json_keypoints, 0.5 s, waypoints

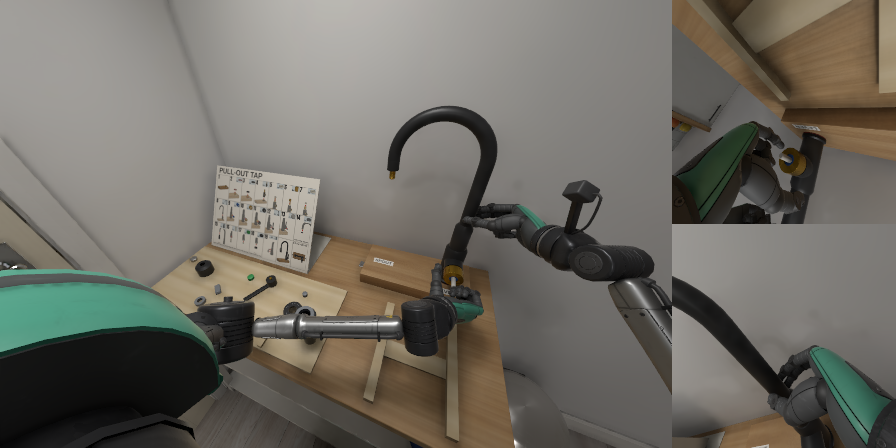R 629 23 1034, 15 90 -40, 99 -16 1, 19, tips 23 31 123, 23 66 125, 6 64 125, -10 43 56, -22 42 51. L 539 27 913, 98 18 -1, -12 70 71, 47, tips 15 -4 124, 15 -88 125, 6 -44 74, -10 -40 66, -21 -39 59. Base. Head 32 31. Camera 118 48 1340, 67 46 -59, 53 -84 -5
{"right": {"points": [610.6, -85.6, 1082.2, 609.5, 25.9, 1033.8, 647.8, 19.7, 1034.3], "thumb": [22.5, 30.8, 123.3], "index": [22.9, 65.6, 125.4], "middle": [5.9, 63.7, 124.7], "ring": [-9.9, 43.1, 56.2], "little": [-21.8, 41.9, 50.6]}, "left": {"points": [420.8, 4.7, 914.5, 534.8, 49.8, 936.5, 542.8, 3.3, 889.5], "thumb": [15.3, -4.3, 124.0], "index": [15.3, -88.2, 125.2], "middle": [6.3, -43.6, 73.9], "ring": [-9.9, -40.2, 66.1], "little": [-21.2, -39.3, 59.5]}, "base": [0.0, 0.0, 0.000], "head": [0.566, 0.547]}

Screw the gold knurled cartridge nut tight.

{"right": {"points": [611.1, -84.6, 1081.6, 617.1, 25.8, 1033.4, 640.8, 22.0, 1033.5], "thumb": [26.3, 65.9, 106.3], "index": [20.4, 47.4, 119.1], "middle": [5.7, 47.5, 117.4], "ring": [-10.0, 42.9, 56.0], "little": [-21.4, 41.9, 50.5]}, "left": {"points": [440.5, -1.1, 902.7, 555.6, 37.7, 920.2, 561.7, 1.7, 883.6], "thumb": [15.8, -16.7, 123.6], "index": [15.8, -76.0, 124.8], "middle": [6.3, -43.6, 73.3], "ring": [-9.8, -40.2, 65.6], "little": [-20.9, -39.0, 59.7]}, "base": [0.1, 0.0, 0.000]}
